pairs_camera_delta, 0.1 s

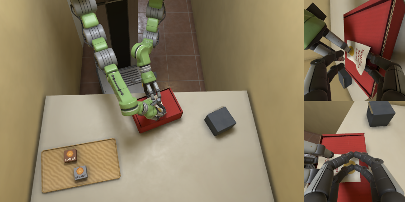R 47 52 1288, 58 11 81, 38 84 -39, 0, tips 19 -7 146, 18 5 146, -18 6 145, -18 -7 146. L 12 -12 1311, 28 93 23, -28 -15 95, 50, tips 18 32 143, 18 -34 146, -18 -34 146, -18 27 144. Base. Camera 1288, 5 -43 -90

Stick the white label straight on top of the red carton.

R: position x=+0 y=+3 z=+7 rotation rx=+0.2 ry=-0.1 rz=+0.0 grip=+1 thumb thumb_x=+0 thumb_y=+4 thumb_z=-2 index index_x=+0 index_y=-5 index_z=-3 middle middle_x=+0 middle_y=-4 middle_z=-2 ring ring_x=+0 ring_y=+7 ring_z=-2 | L: position x=-3 y=+1 z=+10 rotation rx=+0.9 ry=+0.2 rz=+0.4 grip=+23 thumb thumb_x=+0 thumb_y=+20 thumb_z=+0 index index_x=+0 index_y=-2 index_z=+0 middle middle_x=+0 middle_y=-3 middle_z=+0 ring ring_x=+0 ring_y=+32 ring_z=-2
